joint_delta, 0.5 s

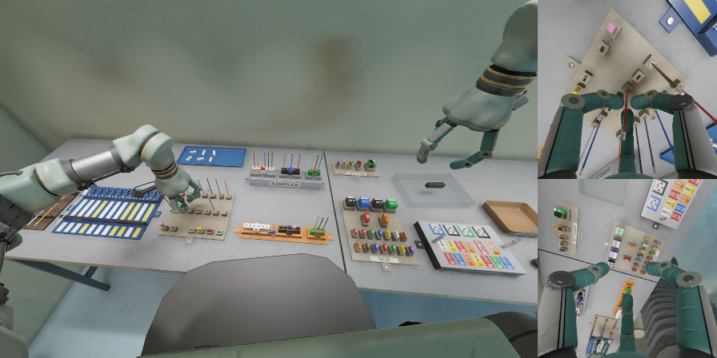R joints 137 70 -119 106 -117 127 10, 395 -426 289, 0 0 -100, -93 36 0, 58, tips 0 -37 146, 32 19 147, -32 18 147. L joints 76 46 -82 107 -135 110 83, 476 234 63, 0 0 -100, 53 85 0, 11, tips 0 14 133, 12 -7 133, -12 -7 133. Torso joints 318. Base. Camera 104 -8 571, 67 -6 -74, -9 -100 0

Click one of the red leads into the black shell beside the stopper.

Rt500500500i500500500m500499499 L487498499496493488504489t500492500i493505500m506504500 B500500500
